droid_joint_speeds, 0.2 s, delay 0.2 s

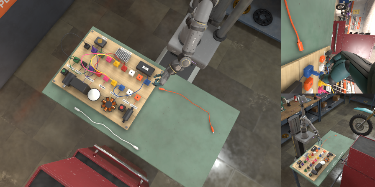R joints 39 2 51 141 -109 34 76, 450 -38 84, 20 -68 -70, 96 28 1, 17, tips 12 19 104, 13 60 105, 5 37 62. Torso joints 531. Base. Camera 787 75 1159, -20 -12 -97, -53 85 0

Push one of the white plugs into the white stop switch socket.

[-0.02, -0.30, 0.01, -0.03, 0.44, -0.21, -0.32, 0.80, 0.000, 0.000, 0.000, 0.000, 0.000, 0.000, 0.000, 0.000, 0.000, 0.000, 0.000, 0.000, 0.00]
